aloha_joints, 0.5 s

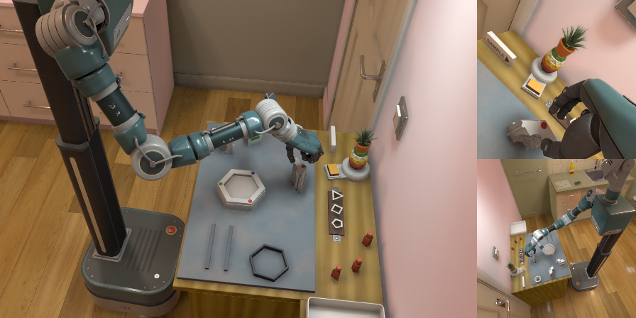R joints 30 16 -36 83 19 -63 17, 614 -36 130, 2 1 -100, 95 30 2, 36, tips 15 21 124, 24 72 125, 7 72 125, -10 40 66, -21 39 59. Torso joints 915. Base. Camera 569 -993 1178, -10 66 -75, 98 17 2
[0.522, 0.272, -0.628, 1.456, 0.330, -1.097, 0.293, 0.37, 0.015, 0.021, 0.124, 0.024, 0.072, 0.125, 0.007, 0.072, 0.125, -0.010, 0.040, 0.066, -0.021, 0.039, 0.059, 0.915, 0.000, 0.000, 0.000]

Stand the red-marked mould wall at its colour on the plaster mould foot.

[0.533, 0.257, -0.632, 1.412, 0.329, -1.085, 0.289, 0.37, 0.015, 0.022, 0.124, 0.024, 0.071, 0.125, 0.007, 0.072, 0.125, -0.010, 0.040, 0.067, -0.021, 0.040, 0.059, 0.915, 0.000, 0.000, 0.000]
